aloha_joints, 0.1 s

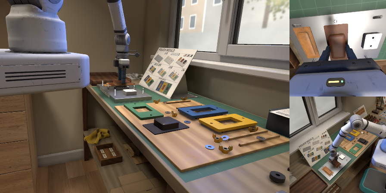R joints -31 55 94 0 31 46, 548 297 77, 0 0 -100, -26 -97 0, 50. Torso joints 610. Base. Camera -95 -633 270, 64 73 -24, 76 -65 5
[-0.547, 0.958, 1.647, 0.003, 0.535, 0.808, 0.45, 0.610, 0.000, 0.000, 0.000]

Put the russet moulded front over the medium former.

[-0.531, 0.959, 1.657, 0.066, 0.515, 0.738, 0.36, 0.610, 0.000, 0.000, 0.000]
